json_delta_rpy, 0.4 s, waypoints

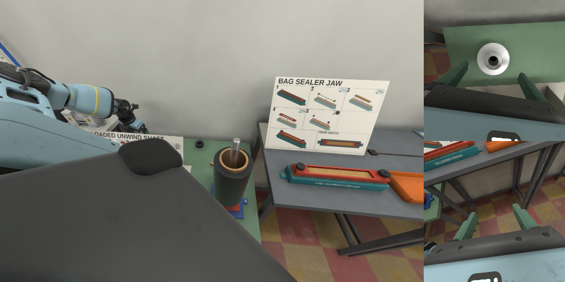R 432 -447 240, 69 44 -57, 55 -83 2, 78. L 268 759 127, 17 11 -98, 41 -91 -3, 110. Base. Head 46 45. Camera 148 58 661, 49 51 -71, 72 -69 0

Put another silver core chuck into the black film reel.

{"right": {"position": {"x": 0.0, "y": 0.1, "z": 0.0}}, "left": {"position": {"x": 7.1, "y": 7.2, "z": -30.1}, "rotation": {"roll": -0.3, "pitch": -0.4, "yaw": 0.0}, "grip": 0.71}, "base": {"forward": 0.1, "left": -0.2, "turn_left": 0.0}}
